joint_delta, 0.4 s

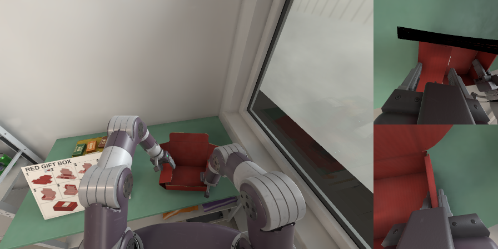R joints -15 30 75 67 31 -23 -15, 456 -125 24, 49 -7 -87, -4 -100 6, 16. L joints 0 46 25 86 41 29 -39, 472 116 100, 0 -32 -95, -4 -95 32, 68. Torso joints 795. Base. Camera 24 1 875, 72 0 -69, 1 -100 0

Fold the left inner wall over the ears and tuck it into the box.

R497519502486500484502498 L514500494507463502521517 B500500500
